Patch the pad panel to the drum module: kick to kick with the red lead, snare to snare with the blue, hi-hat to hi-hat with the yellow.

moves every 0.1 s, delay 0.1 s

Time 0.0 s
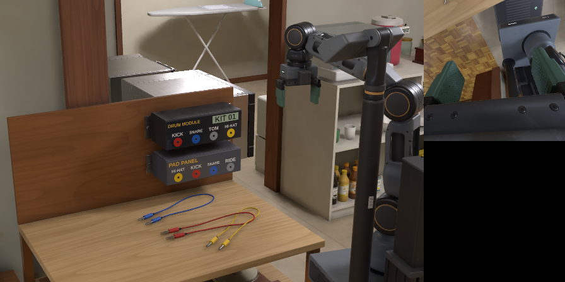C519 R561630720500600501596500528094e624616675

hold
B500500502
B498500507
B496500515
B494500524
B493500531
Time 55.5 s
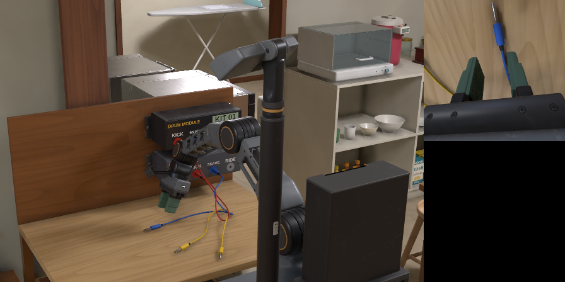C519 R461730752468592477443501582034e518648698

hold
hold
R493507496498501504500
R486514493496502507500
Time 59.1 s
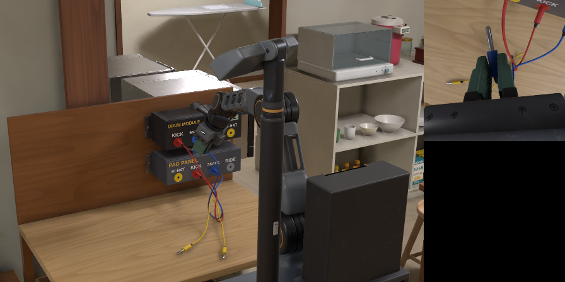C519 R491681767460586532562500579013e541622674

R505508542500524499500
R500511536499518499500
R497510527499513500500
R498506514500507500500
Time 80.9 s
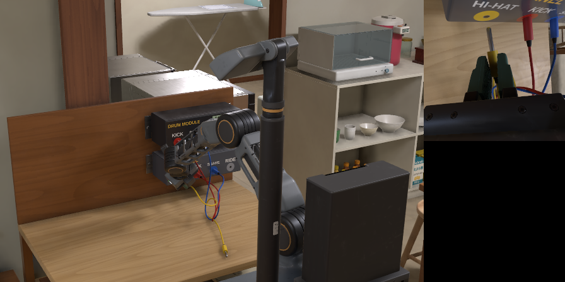C519 R478716779514567573571442540012e517639687

R494501509
R494500510
R494500511
R493500512
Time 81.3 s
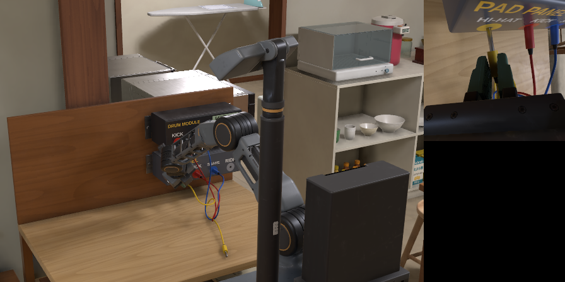C519 R476716783516567572571441539012e515642689

R494501512
R493500512
R493500512
R492500514
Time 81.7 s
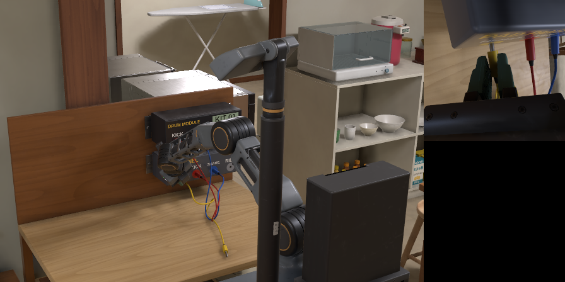C519 R473716787516567572571441539012e513646692

R494501510
R496501507501498501500
hold
hold
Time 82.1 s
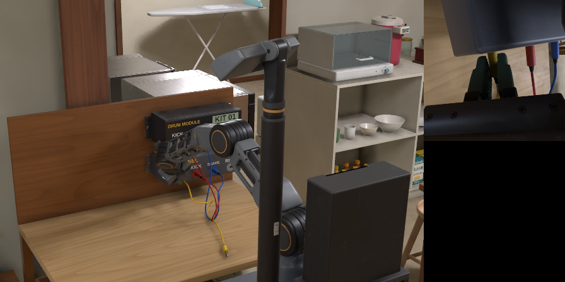C519 R472716789517568571571441539012e512648693

R498501503
R501501499
R501501498
hold
hold
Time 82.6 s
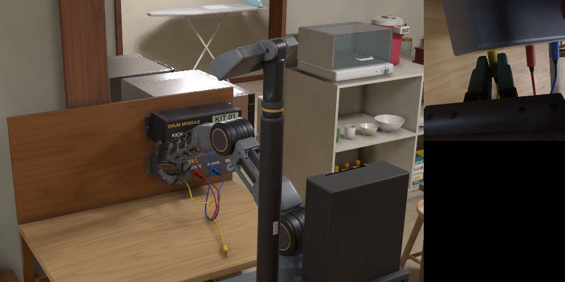C519 R472716789515567573571441539012e513646693

R501501499499500500522
hold
hold
hold
R500500499
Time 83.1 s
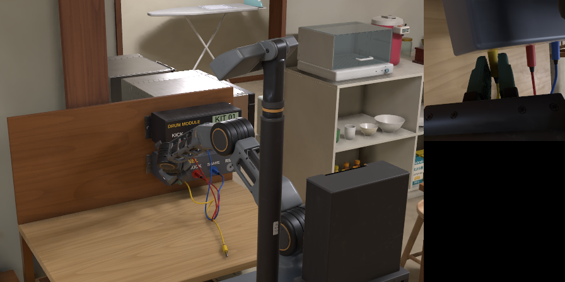C519 R473716788515567572571442539018e513646693

hold
R500499498
R498495490499498500500
R496490479496495501500
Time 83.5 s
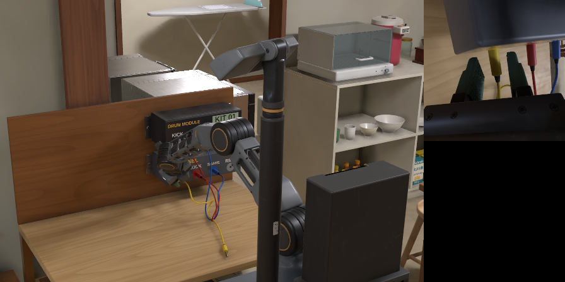C519 R473716788515567572571442540034e513646692

R495488468493489503500
R497491463490484504500
R500495465489481504500
R503498471490480503500
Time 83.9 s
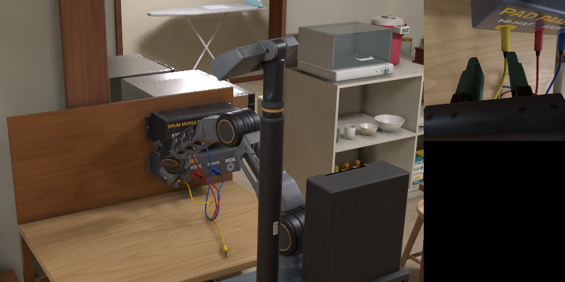C519 R471712776502574567566448555034e518637685

R505500478491481502500
R506501482492483501500
R506502485493484501500
R506502487494485501500
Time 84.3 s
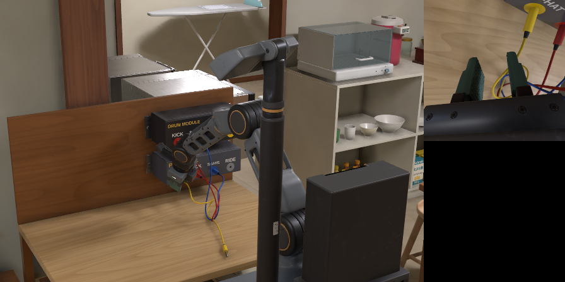C519 R472712766483582555549459577034e525629680

R507502488495485501500
R506502488496485500500
R507503488496485500500
R507503487495484500500
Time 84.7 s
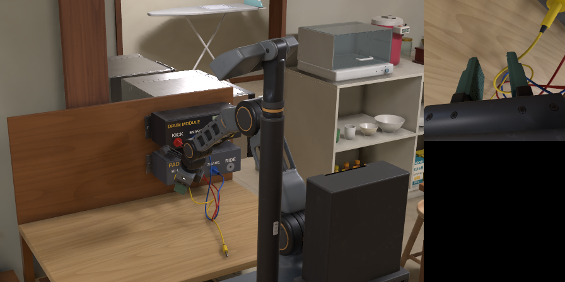C519 R475713760472585544532465588034e529627678

R508504486495482500500
R509505484495480500500
R512507481495477500500
R514508478495473500500
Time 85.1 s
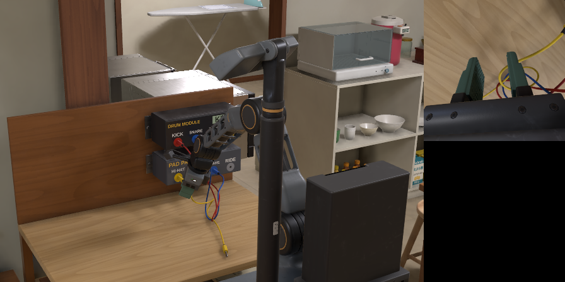C519 R478715754463588529509472596034e533626678

R517510475494469499500
R521511472494465498500
R523512470494462497500
R524513470494462497500
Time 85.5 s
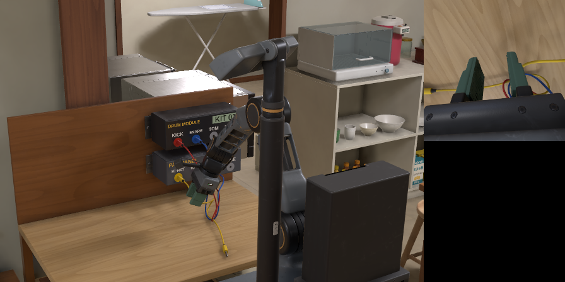C519 R486719744457590504466480592034e536625679

R525514470494461496500
R526514471495461495500
R527514472497462494500
R527514474497464494500
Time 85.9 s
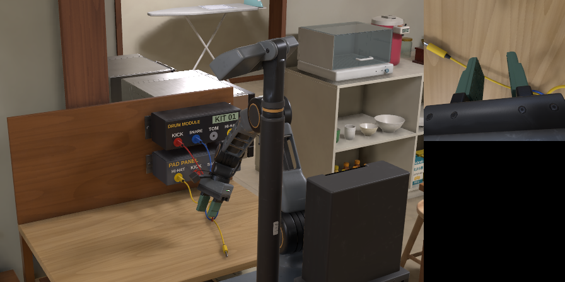C519 R496724731468591475422489561034e537627682

R525513477498467495500
R521511481498472495500
R516508485499479496500
R511505490500485497500
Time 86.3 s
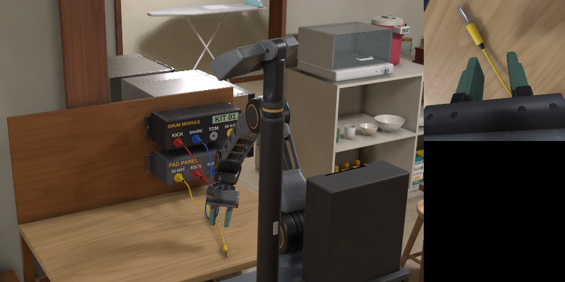C519 R506730721490592461402497518034e536628682

R506503495500492499500
R502501499
hold
hold
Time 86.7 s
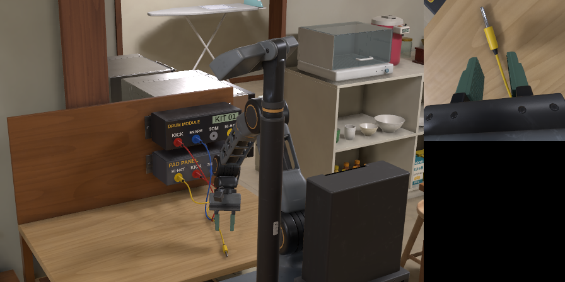C519 R509731718498592460400500504034e535627682

R500506491495498499500
R500513483489497500500
R500519482488497500500
R501521487491498500500
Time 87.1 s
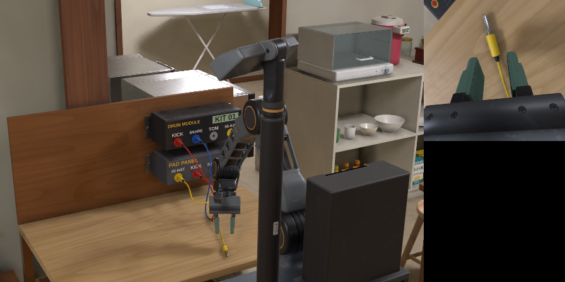C519 R509734715499588453400500502034e534629684

R501518492495498500500
R500513497
R500507499
hold
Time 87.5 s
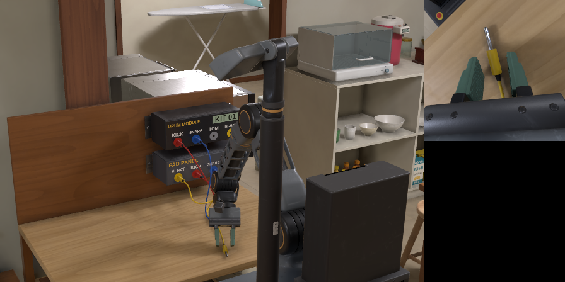C519 R509741711501584446400500499034e531634690

hold
R500500501500500500466
hold
R500500500
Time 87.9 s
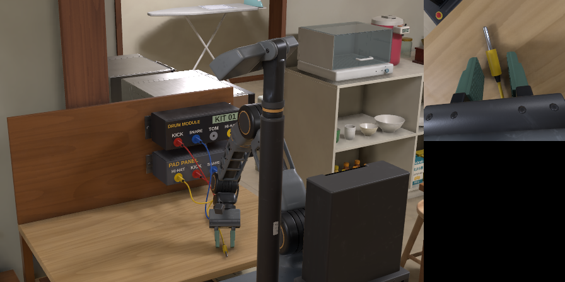C519 R509742711501584446400500499034e531634690

hold
hold
hold
hold
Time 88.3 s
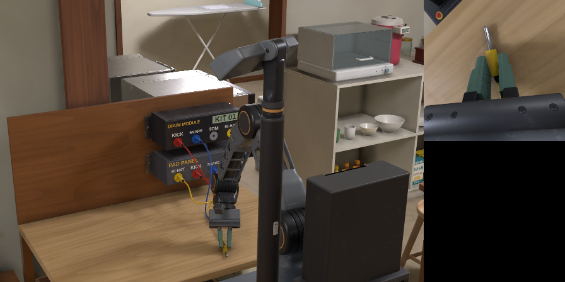C519 R509742711501584446400500499014e531634690

hold
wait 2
R501489506500506500500
R502478514500513501500
R504468525500523502500
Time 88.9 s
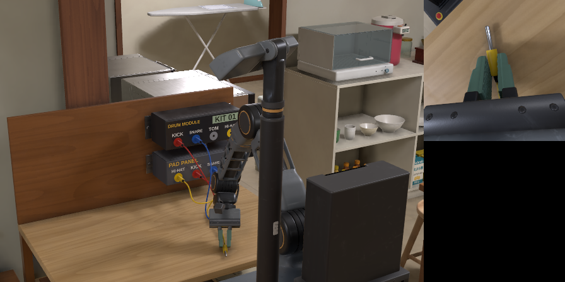C519 R509740712499584446400500502013e532633690

R505464534500531503500
R506462542501537503500
R507463545502539504500
R508464547502539504500
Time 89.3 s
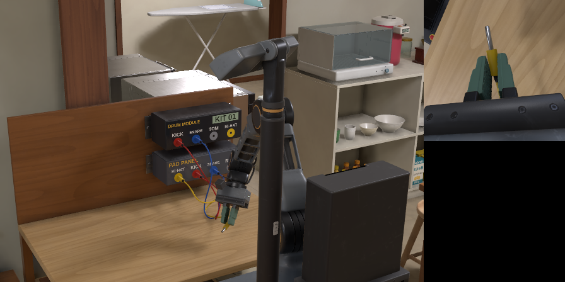C519 R512726725474584452410496543013e541629687

R508466548503539503500
R508468550504539503500
R508470550504540503500
R507473550504540502500
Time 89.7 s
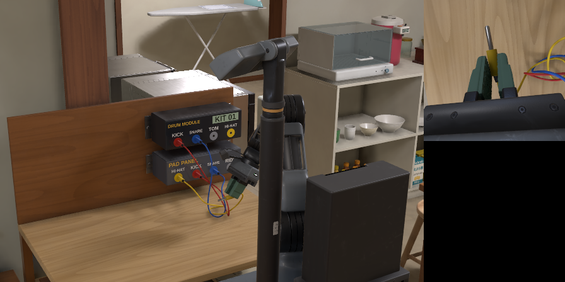C519 R515711745449584479448490585013e548626684

R506474551505540500500
R505476551505539499500
R505477551505539499500
R506479549505537499500
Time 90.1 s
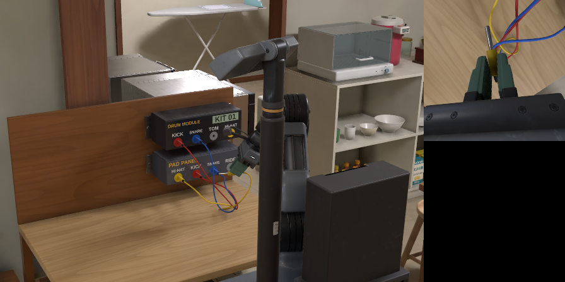C519 R518700767446583516504483599013e550625681

R506481546505536498500
R505484540504532498500
R504485536504529497500
R505486533503526497500
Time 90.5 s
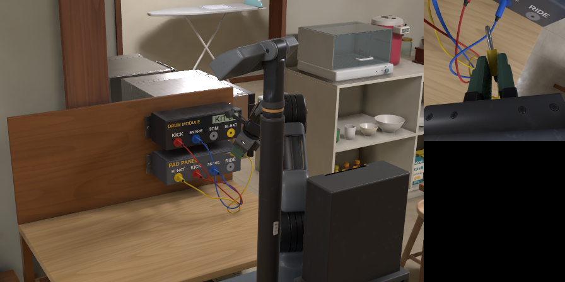C519 R521691786464582545552477582013e548626683

R504488531502523497500
R504490527502520498500
R504491523502518498500
R503493518501515498500
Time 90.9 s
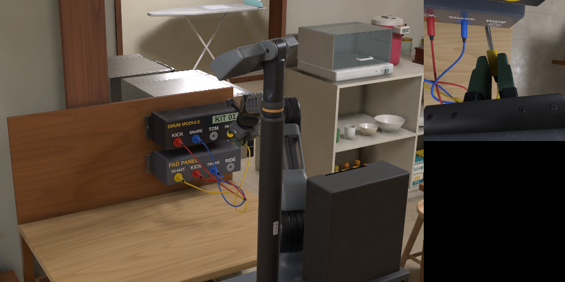C519 R524686799484581557576473560013e545630689

R502495514501511499500
R501498508
R500499502
R500499500500500499500
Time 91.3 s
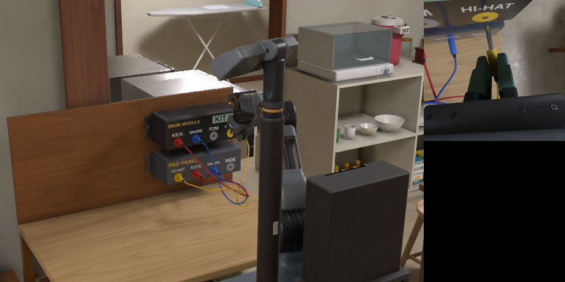C519 R525684805495580560584471546013e543633693

hold
R499500500500500500500
hold
hold
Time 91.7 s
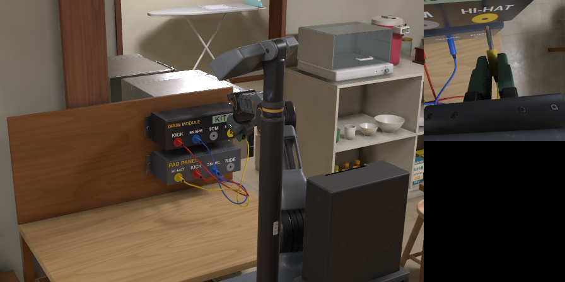C519 R524683805496580560584470546013e543633693

R498501501
R496501503501499501500
R494501507
R494500510
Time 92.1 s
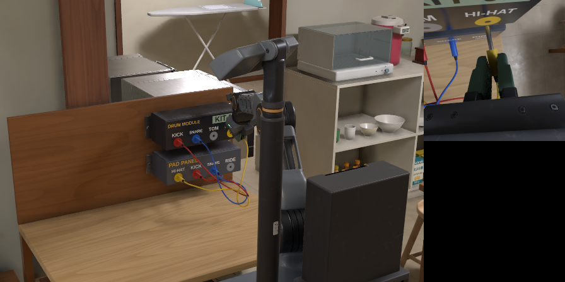C519 R523684806494580560583471547013e542634693

R494500511
R493500511
R493500512
R492500513
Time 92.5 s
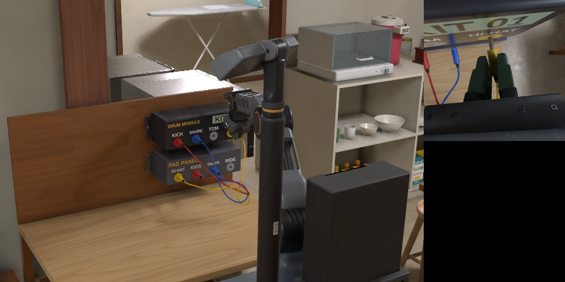C519 R521684810495580560584471546012e541637697

R492500514
R492501515
R494501510
hold
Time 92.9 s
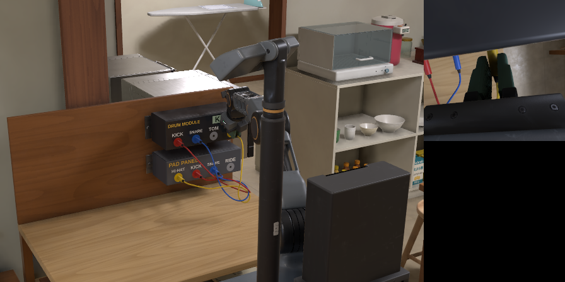C519 R519683813495581559584471547012e539642702

hold
R498501503
R501501499
R501501498
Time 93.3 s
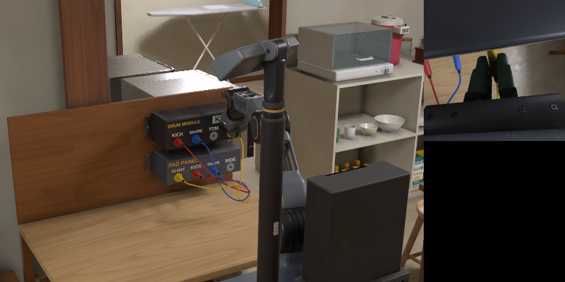C519 R519683813495580560584471546012e539642702

R501501498
R500501498
hold
R500500500500500500500
hold
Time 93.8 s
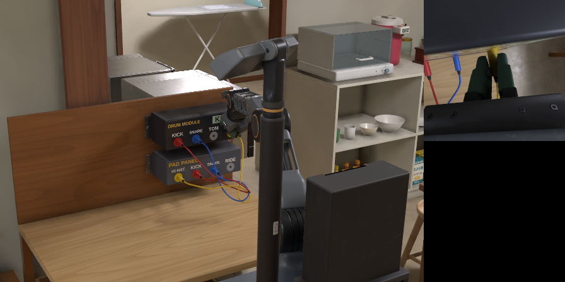C519 R519684813494579561584470546012e540640700

hold
hold
R500500499500500500522
hold
hold
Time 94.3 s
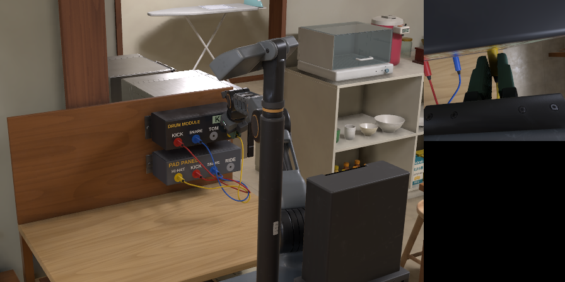C519 R519684813495579561584470546012e540640700

hold
hold
hold
R500499500
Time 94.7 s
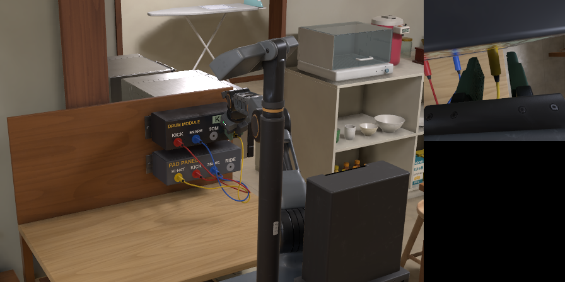C519 R519684813495579561584470546034e540640700

R501493492497500501500
R503486481494501501500
R506477466487503502500
R507472454480504503500
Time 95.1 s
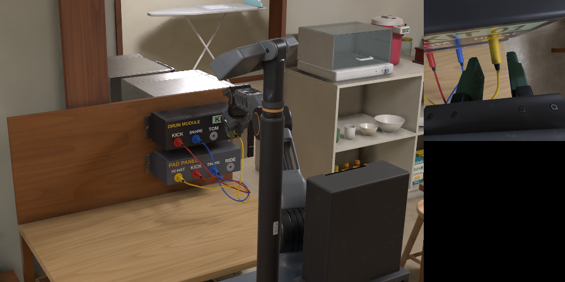C519 R520680808494583556585474547034e540638698

R508471451476503503500
R508473451476502503500
R506479461480501503500
R505483470484500502500
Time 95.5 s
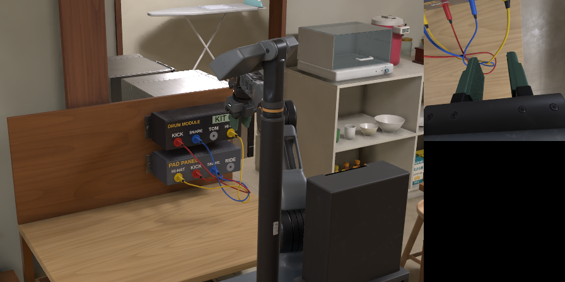C519 R523668788492596528587494548034e543633692

R503490482490500501500
hold
hold
hold
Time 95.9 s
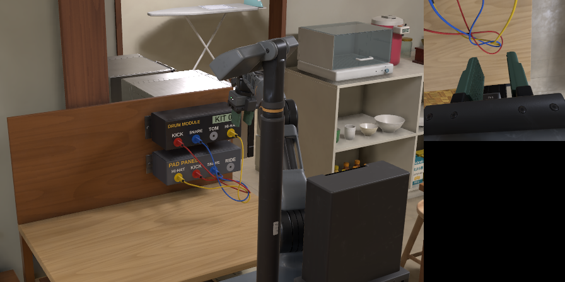C519 R524665781490598517588501548034e544632691

hold
hold
R499501500
hold
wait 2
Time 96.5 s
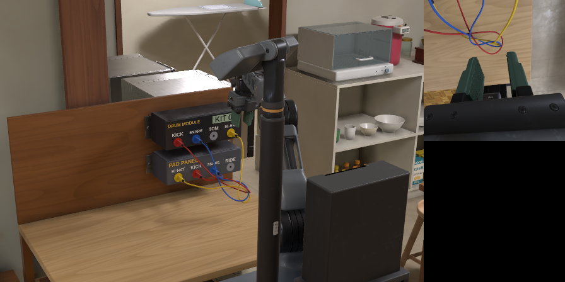C519 R524665781490598517588501548034e543632692

hold
hold
hold
hold
